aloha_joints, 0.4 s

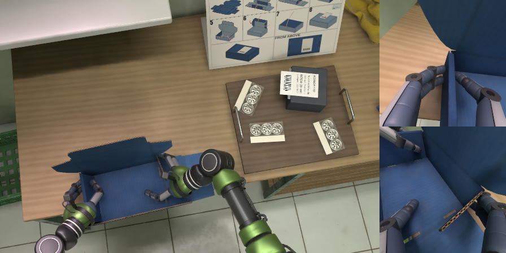R joints -15 10 65 56 -85 5, 519 75 25, 41 69 -60, 90 -40 15, 95, tips 0 -56 145, 12 57 146, -12 56 147. L joints 28 -11 89 68 -70 25, 519 286 37, 79 0 -61, 5 -100 7, 15, tips 0 30 145, 12 -2 145, -12 -3 144. Torso joints 691. Base. Camera 280 0 1354, 27 -4 -96, -17 -98 0
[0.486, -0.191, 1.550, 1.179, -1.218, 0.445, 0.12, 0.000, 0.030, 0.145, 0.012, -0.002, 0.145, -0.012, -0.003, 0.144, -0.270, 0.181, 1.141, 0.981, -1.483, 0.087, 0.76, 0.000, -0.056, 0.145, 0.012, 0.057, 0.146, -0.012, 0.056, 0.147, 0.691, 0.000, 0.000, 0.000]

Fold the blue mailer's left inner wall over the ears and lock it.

[0.488, -0.191, 1.551, 1.177, -1.220, 0.445, 0.00, 0.000, 0.007, 0.137, 0.012, 0.016, 0.136, -0.012, 0.012, 0.137, -0.280, 0.174, 1.141, 0.957, -1.454, 0.080, 0.73, 0.000, -0.055, 0.146, 0.012, 0.055, 0.146, -0.012, 0.053, 0.146, 0.691, 0.000, 0.000, 0.000]
